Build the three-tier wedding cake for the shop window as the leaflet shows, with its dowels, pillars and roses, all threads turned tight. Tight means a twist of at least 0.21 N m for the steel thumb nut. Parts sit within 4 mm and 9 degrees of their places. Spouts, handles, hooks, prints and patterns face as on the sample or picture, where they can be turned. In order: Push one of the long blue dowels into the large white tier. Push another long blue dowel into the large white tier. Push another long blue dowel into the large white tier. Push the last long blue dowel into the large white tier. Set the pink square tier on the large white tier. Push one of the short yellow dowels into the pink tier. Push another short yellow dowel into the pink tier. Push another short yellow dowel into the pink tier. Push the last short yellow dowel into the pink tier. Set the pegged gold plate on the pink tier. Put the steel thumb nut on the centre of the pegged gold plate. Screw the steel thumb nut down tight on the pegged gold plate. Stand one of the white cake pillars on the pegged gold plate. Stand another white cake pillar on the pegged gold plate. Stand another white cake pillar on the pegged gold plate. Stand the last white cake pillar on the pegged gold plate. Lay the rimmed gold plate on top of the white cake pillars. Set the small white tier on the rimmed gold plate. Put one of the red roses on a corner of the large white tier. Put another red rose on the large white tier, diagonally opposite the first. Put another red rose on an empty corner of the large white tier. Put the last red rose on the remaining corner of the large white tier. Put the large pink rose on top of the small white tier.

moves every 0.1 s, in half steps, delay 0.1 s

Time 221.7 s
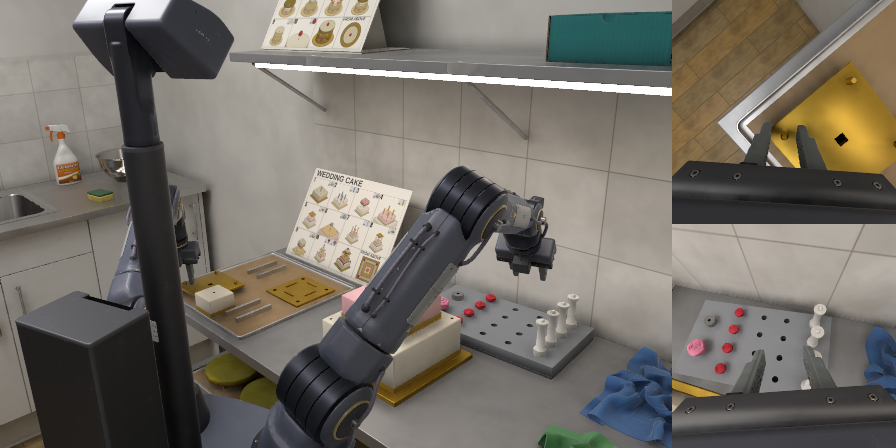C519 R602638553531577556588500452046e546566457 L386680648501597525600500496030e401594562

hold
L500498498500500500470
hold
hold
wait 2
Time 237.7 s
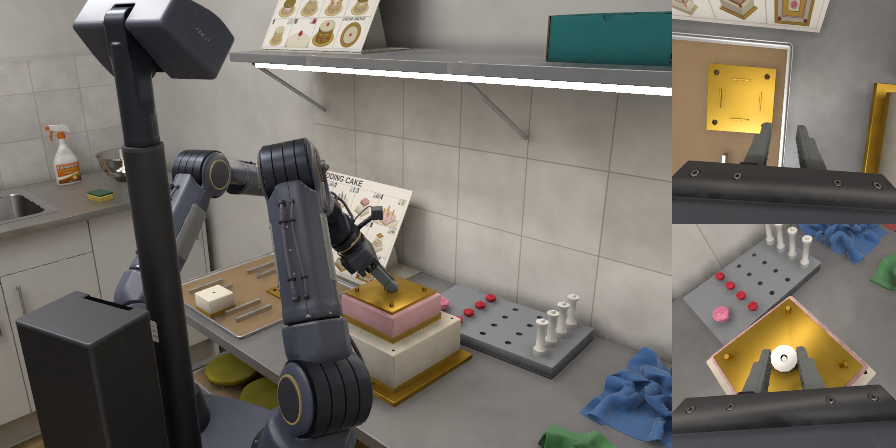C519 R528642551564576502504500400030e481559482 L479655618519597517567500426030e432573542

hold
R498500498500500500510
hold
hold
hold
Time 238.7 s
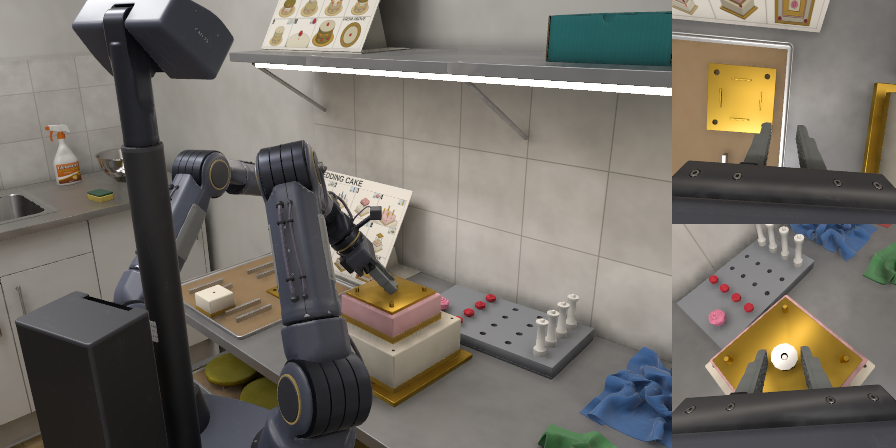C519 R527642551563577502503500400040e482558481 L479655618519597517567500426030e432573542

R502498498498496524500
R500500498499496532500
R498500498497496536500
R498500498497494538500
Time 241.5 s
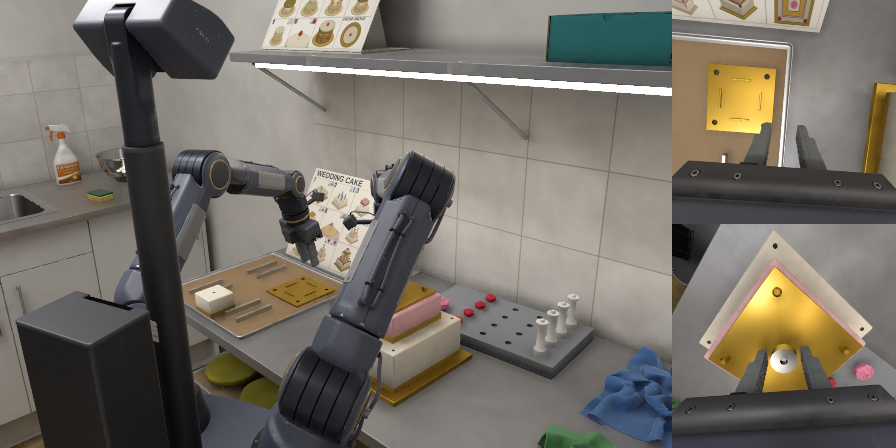C519 R526644551500600500477500597040e532565475 L479655618519597517567500426030e432573542

R500498498500394500500
R500498498502396500500
R500500498502396500500
R500500496500404500500
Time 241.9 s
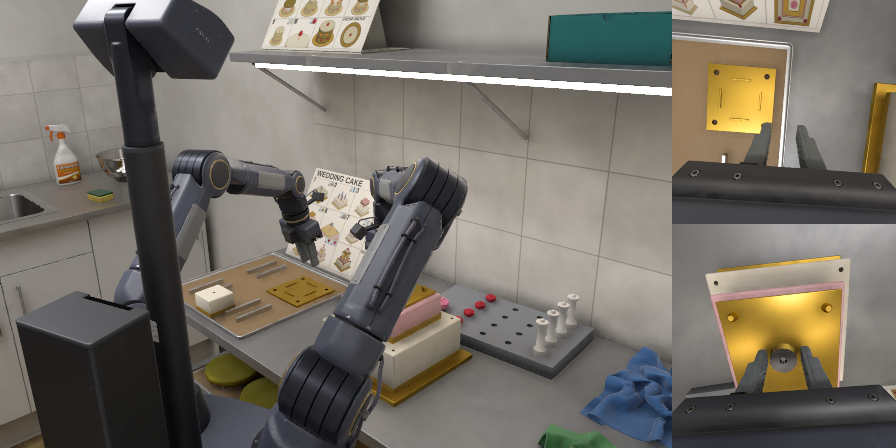C519 R526644551500600500420500560040e537568475 L479655618519597517567500426030e432573542

R498500496500440500500
R498498498500478500500
hold
hold
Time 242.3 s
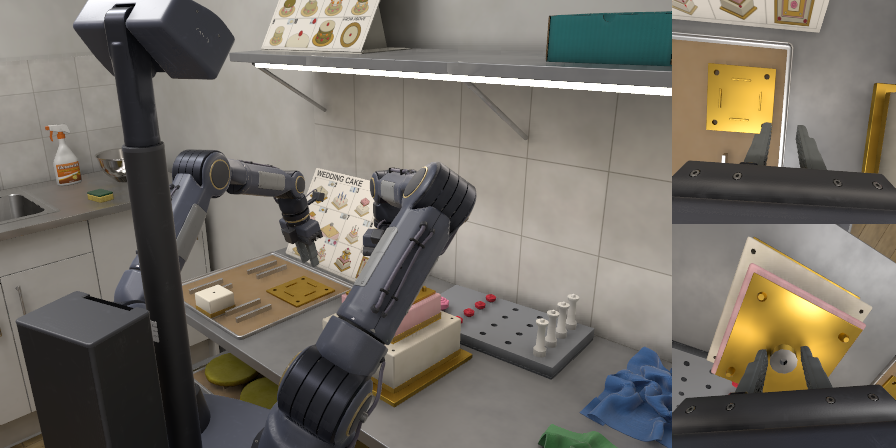C519 R526644551500600500404500528040e538569475 L479655618519597517567500426030e432573542

R500500498500500500460
hold
hold
hold
hold
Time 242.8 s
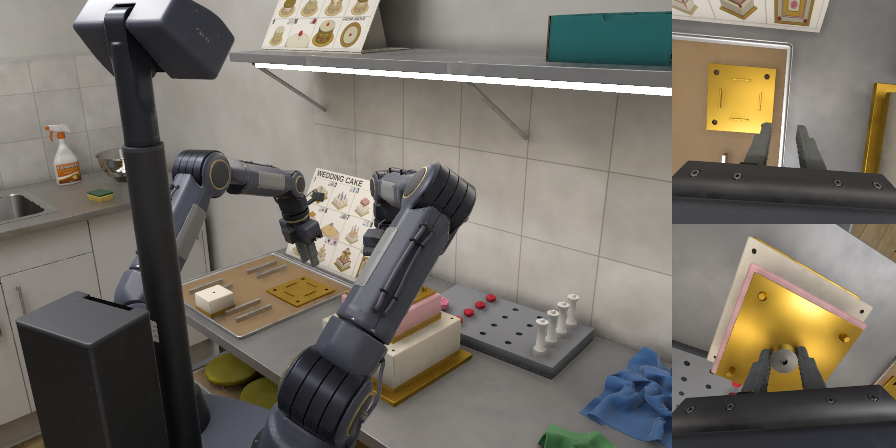C519 R526644551500600500404500528031e538569475 L479655618519597517567500426030e432573542

hold
R498498498500508500500
R498498498500544500500
R498498498500584500500
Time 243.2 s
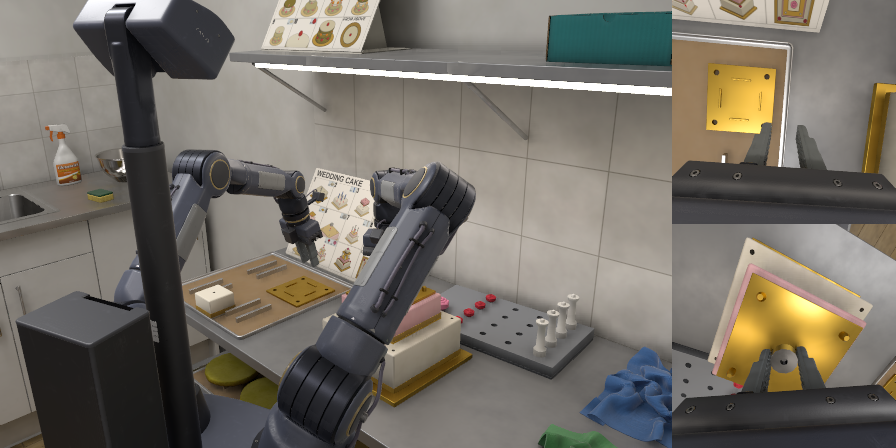C519 R526644551500600500409500541031e538569475 L479655618519597517567500426030e432573542

R498498498500600500500
R498498498500604500500
R498498498500604500500
R498498498500604500500
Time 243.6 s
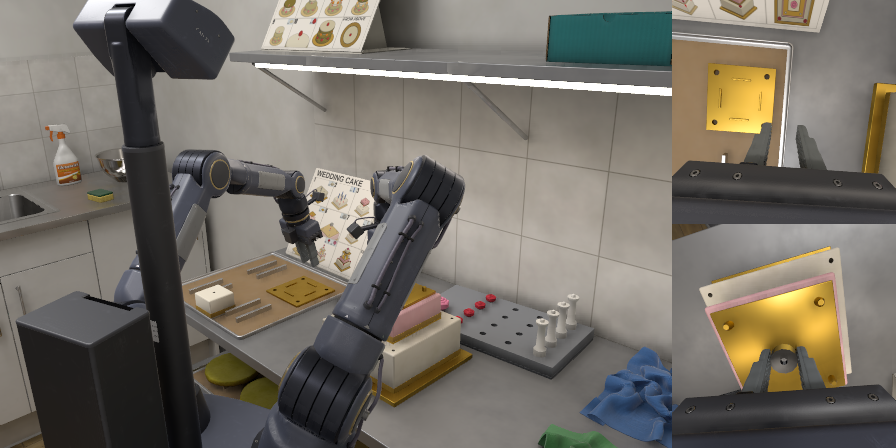C519 R526644551500600500473500596031e533566475 L479655618519597517567500426030e432573542

R498498498500604500500
R500498498500606500500
R500498498500606500500
R500498498500604500500
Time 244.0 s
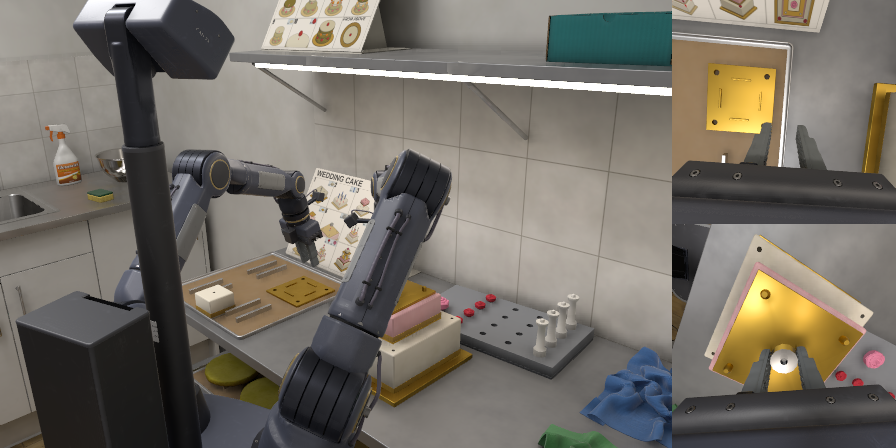C519 R526644551500600500549500587031e528563476 L479655618519597517567500426030e432573542

R498496498500606500500
R498496498500604500500
R498496498500604500500
R498496498500604500500
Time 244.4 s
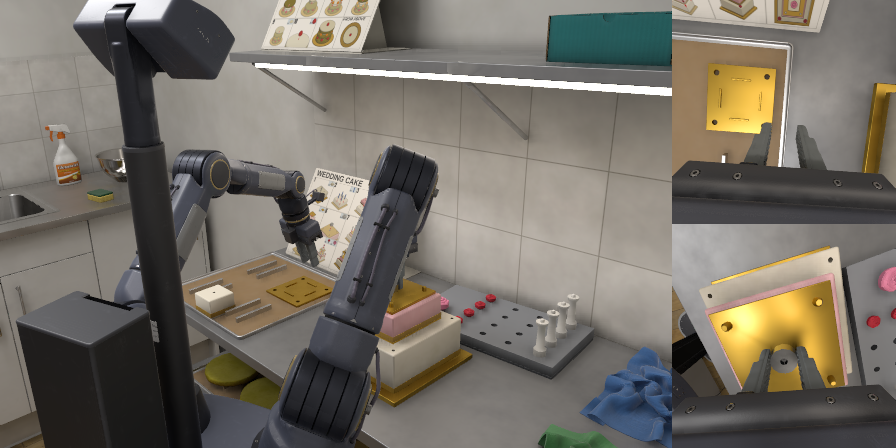C519 R526644551500600500593500536031e524561476 L479655618519597517567500426030e432573542

R498496498500606500500
R498496496500604500500
R498496496500606500500
R498496496500606500500
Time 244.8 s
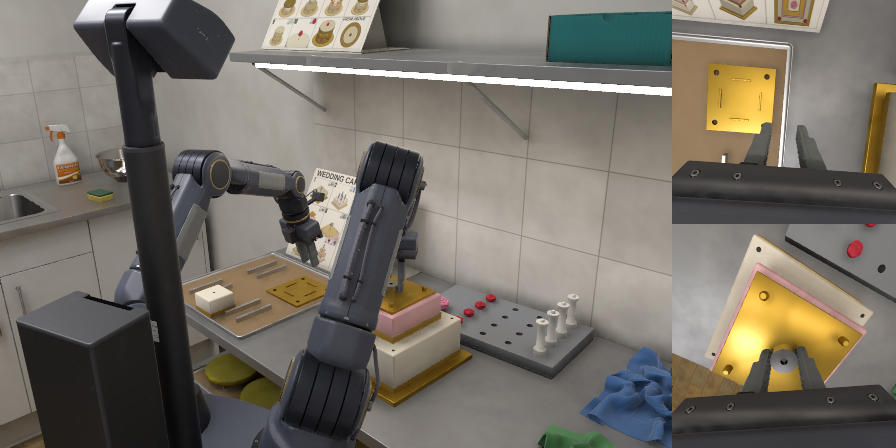C519 R526644551500600500587500450031e518559477 L479655618519597517567500426030e432573542

R498496498500604500500
R498496498500604500500
R498496498500604500500
R498496498500608500500
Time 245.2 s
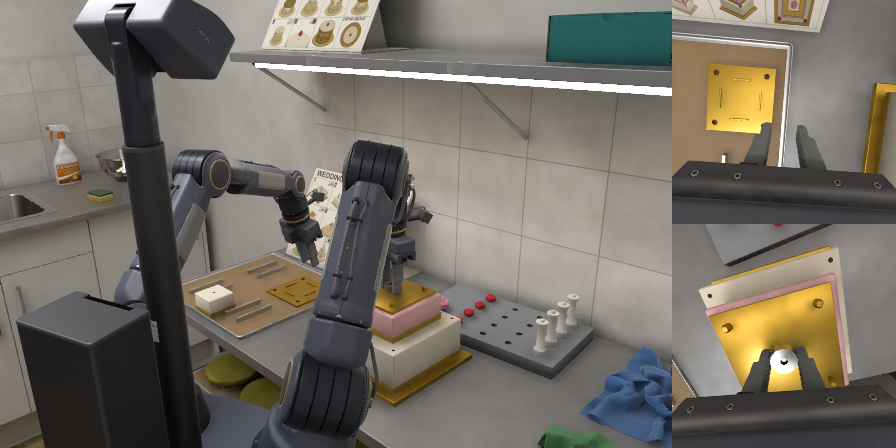C519 R526644551500600500535500407031e513558478 L479654618519597517567500426030e432573542

R498496498500608500500
R498496498500604500500
R498496498500604500500
R498496498500604500500
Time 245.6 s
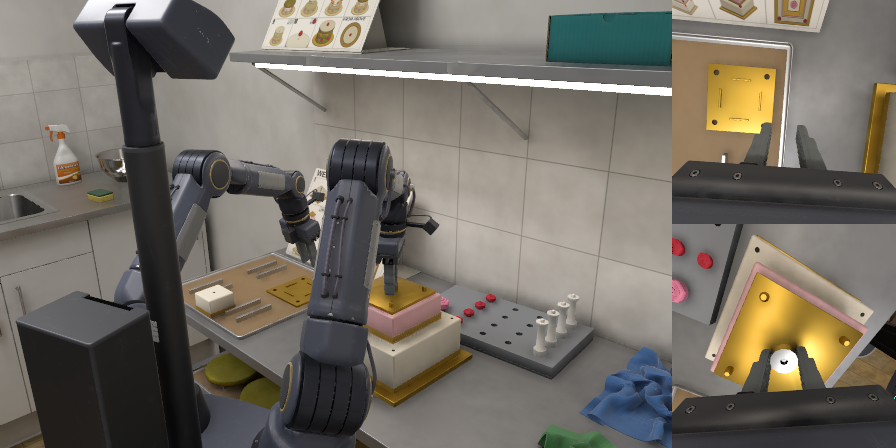C519 R526644551500600500457500410031e507558480 L479655618519597517567500426030e432573542

R498496498500604500500
R498496498500604500500
R498496498500606500500
R498496498500604500500
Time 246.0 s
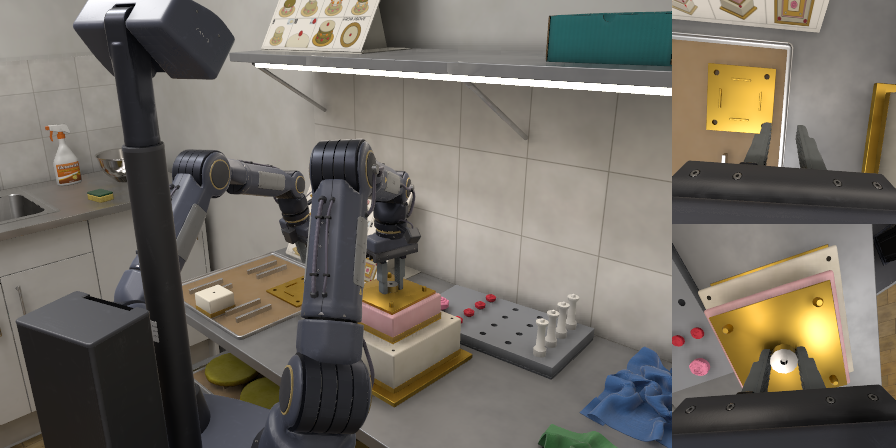C519 R526644551500600500406500467031e500558482 L479655618519597517567500426030e432573542

R498496498500604500500
R498496498500596500500e457510517
R498496498500560500500
hold
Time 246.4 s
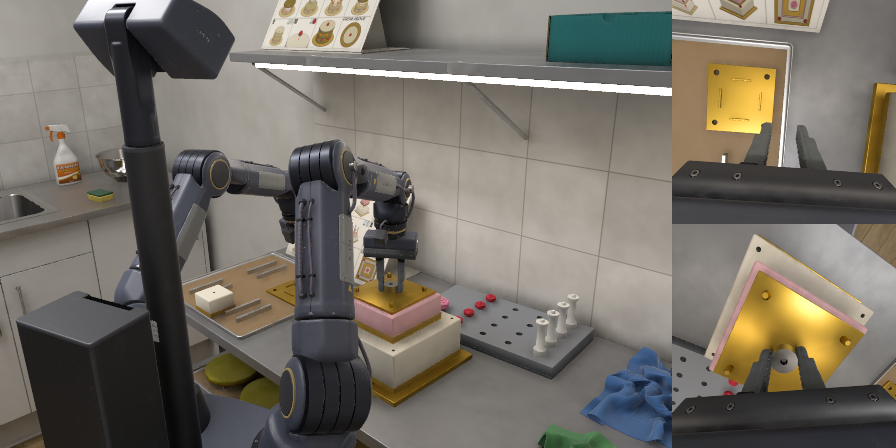C519 R526644551500600500405500532031e492560485 L479655618519597517567500426030e432573542

hold
hold
R498496498500500500510
R498496498500500500509
hold
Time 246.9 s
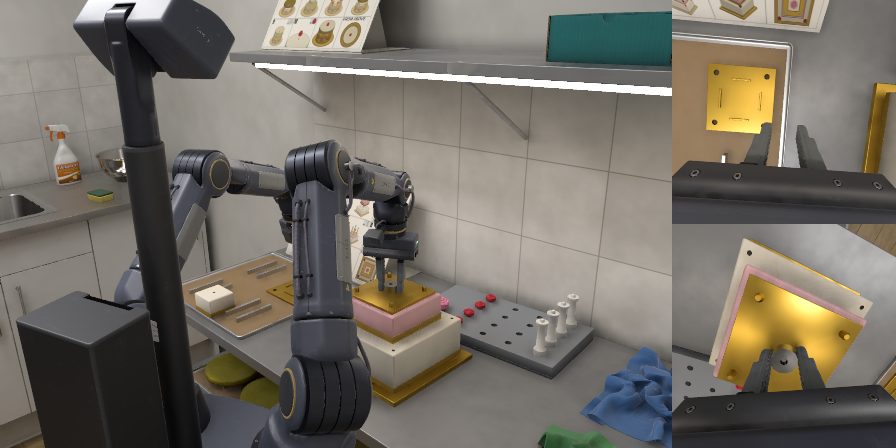C519 R526644551500600500406500533041e492560485 L479655618519597517567500426030e432573542

R500496498
R502500498500476500500e492506507
R502500496500434500500
R500500496500404500500
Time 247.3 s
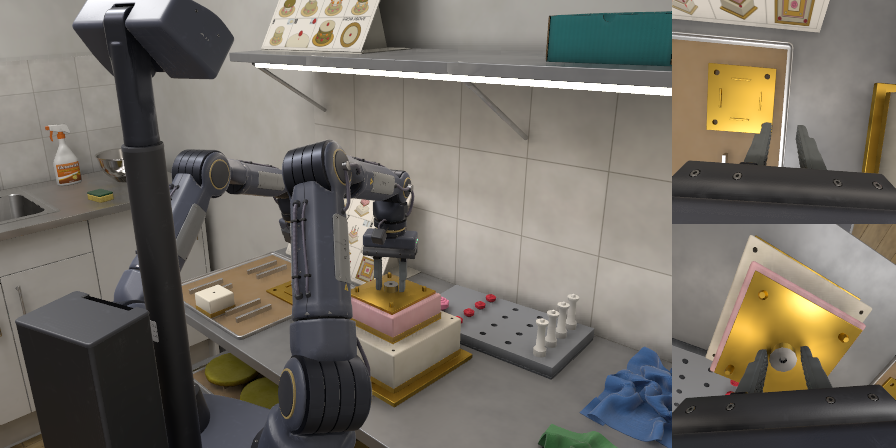C519 R526644551500600500401500510040e492560485 L479655618519597517567500426030e432573542

R502498496500396500500
R500498498500394500500
R500498498500396500500
R500498498500396500500
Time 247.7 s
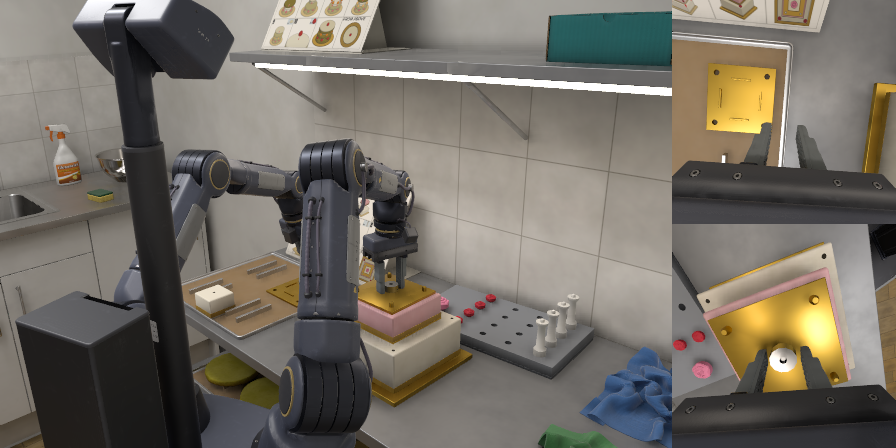C519 R526644551500600500423500437040e500558482 L479655618519597517567500426030e432573542

R500498498500396500500
R500498498500392500500
R500498498500394500500
R500500496500396500500
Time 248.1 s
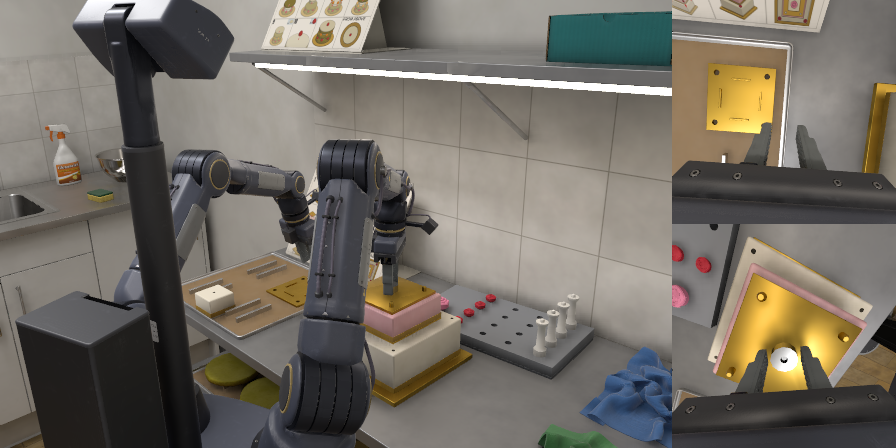C519 R526644551501600500500500400040e506558480 L479655618519597517567500426030e432573542

R500500496500394500500
R500498498500394500500
R498498498500396500500
R498498498500396500500
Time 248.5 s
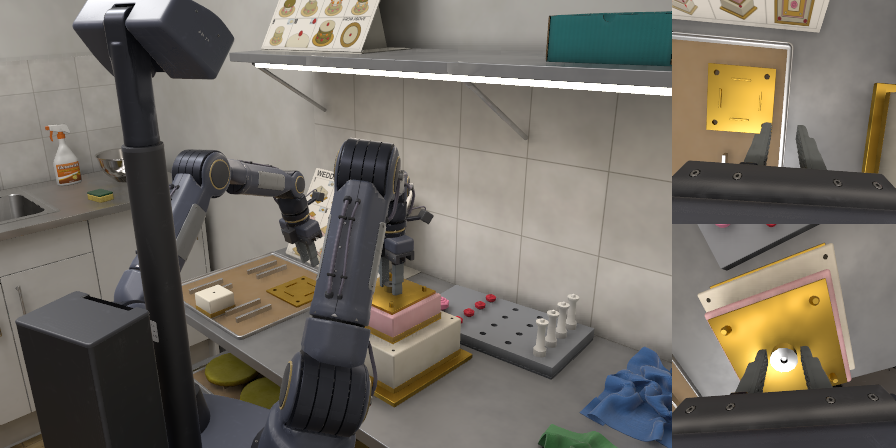C519 R526644551500600500565500424040e513558478 L479655618519597517567500426030e432573542

R500498498500396500500
R500498498500396500500
R500500498500396500500
R500500498500394500500
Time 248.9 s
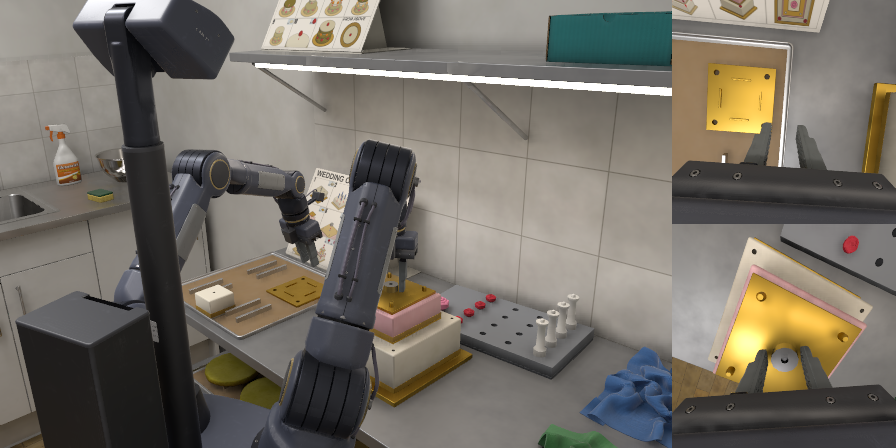C519 R526644551500600500600500492040e519559477 L479655618519597517567500426030e432573542

R500498498500396500500
R500498498500396500500
R500498498500394500500
R498500496500396498500
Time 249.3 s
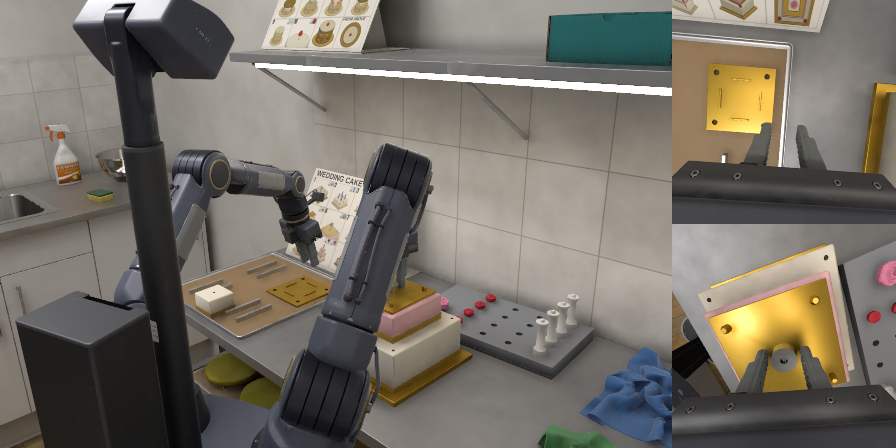C519 R526644551500600500576500565040e524561476 L479655618519597517567500426030e432573542

R498500498500394498500
R500498498500394500500
R500498498500396500500
R500500498500396500500
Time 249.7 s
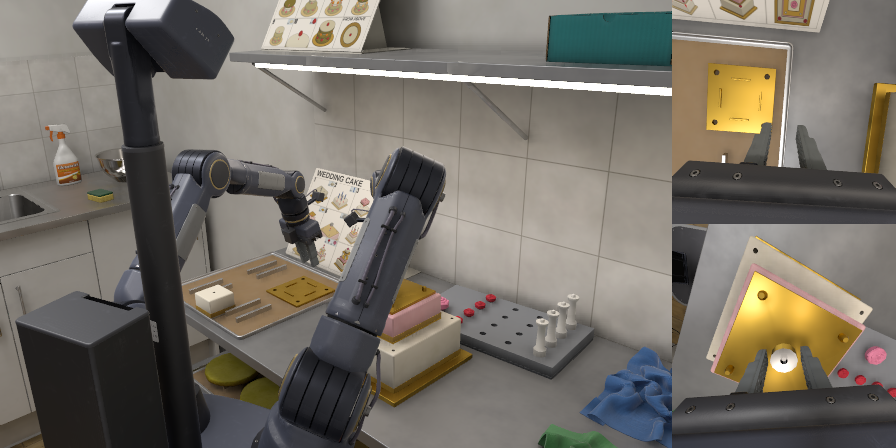C519 R526644551500600500507500600040e529563476 L479655618519597517567500426030e432573542

R498500498500396500500
R500498498500396500500
R500498496500394500500
R500498498500396500500
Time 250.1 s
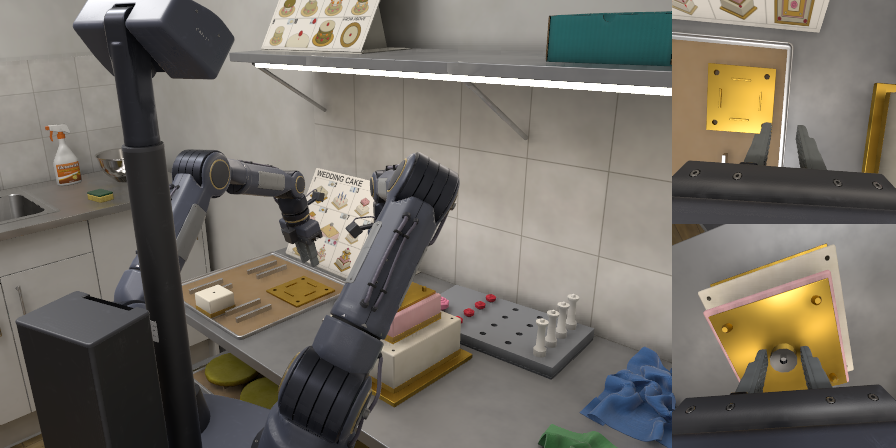C519 R526644551500600500434500575040e534566475 L479655618519597517567500426030e432573542

R498498498500396500500
R498498498500418500500
R500500498500460500500
hold
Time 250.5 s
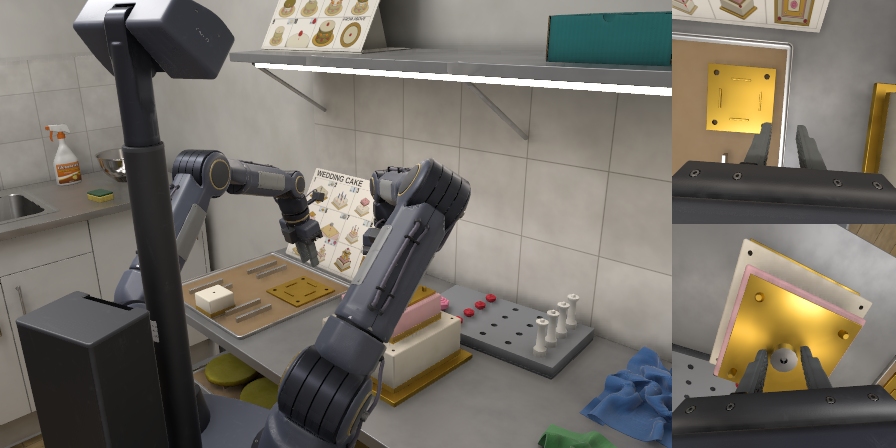C519 R526644551500600500404500528040e537568475 L479655618519597517567500426030e432573542

hold
hold
R498498498500500500460
hold
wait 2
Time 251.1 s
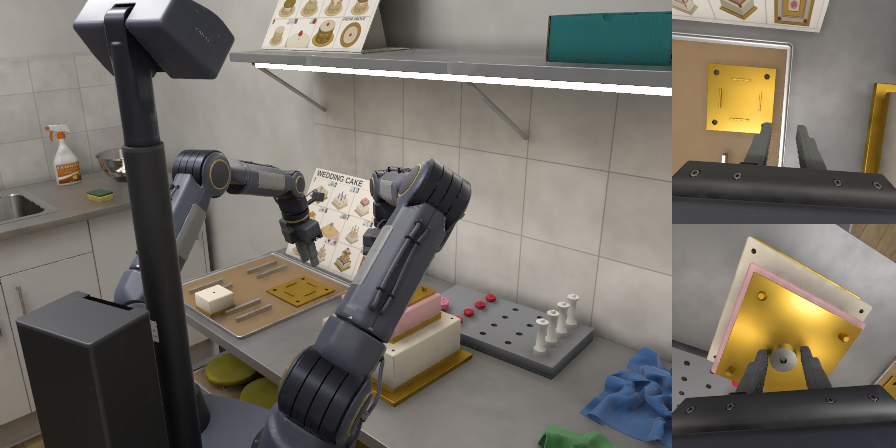C519 R526644551500600500404500528031e537568475 L479655618519597517567500426030e432573542

hold
hold
R498498498500524500500
R498498498500566500500
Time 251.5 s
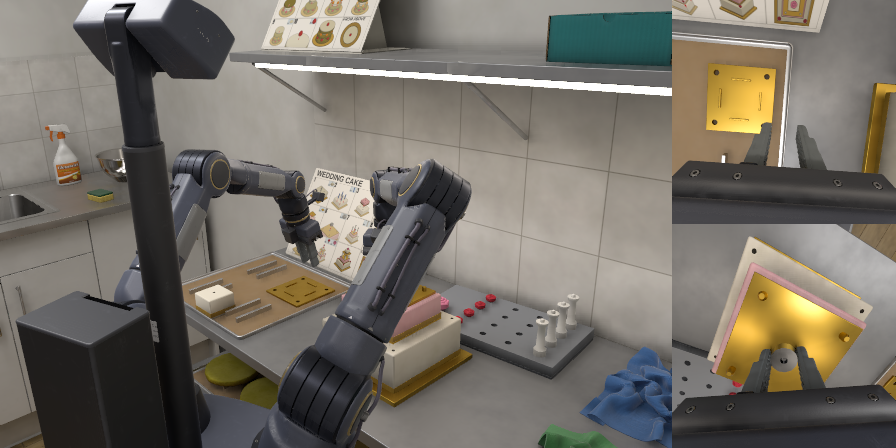C519 R526644551500600500406500534031e536568475 L479655618519597517567500426030e432573542

R498498498502596500500
R498498498502604500500
R498498498500604500500
R498498498500606500500
